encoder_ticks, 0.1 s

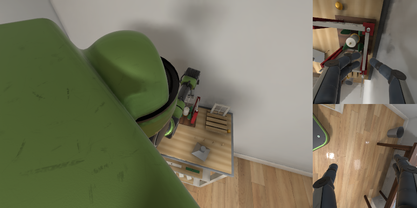R joints 21 -21 111 0 -105 0, 339 -316 111, 40 -15 -90, 85 -31 43, 126, tips 0 -75 146, 12 74 147, -12 74 147. L joints 40 21 78 -1 -62 -165, 537 578 200, 7 -14 -99, 62 78 -7, 21, tips 0 20 145, 12 -18 146, -12 -18 146. Torso joints 842. Base. Head 68 55. Camera 60 69 998, 22 54 -82, 93 -38 0
2282,1811,3310,2048,856,2043,126,0,-75,146,12,74,147,-12,74,147,2502,2292,2932,2037,1341,170,21,0,20,145,12,-18,146,-12,-18,146,842,0,0,2048,2818,2669

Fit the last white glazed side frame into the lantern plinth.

2282,1811,3309,2048,856,2043,126,0,-75,146,12,74,147,-12,74,147,2444,2320,2954,2000,1287,230,21,0,20,145,12,-18,146,-12,-18,146,842,0,0,2048,2818,2669
